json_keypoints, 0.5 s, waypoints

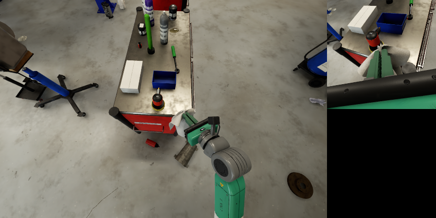R 404 -85 1202, 75 44 -50, 50 -86 -1, 3. Base. Camera 256 4 1652, 36 2 -93, 7 -100 0
{"arm": {"points": [314.6, -137.7, 1262.7, 398.1, -75.0, 1202.5, 409.9, -95.2, 1202.3]}, "base": [0.0, 0.0, 0.000]}

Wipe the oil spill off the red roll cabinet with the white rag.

{"arm": {"points": [366.0, -172.8, 1337.3, 447.8, -108.0, 1277.1, 458.5, -124.9, 1277.0]}, "base": [-0.1, 0.0, 0.000]}
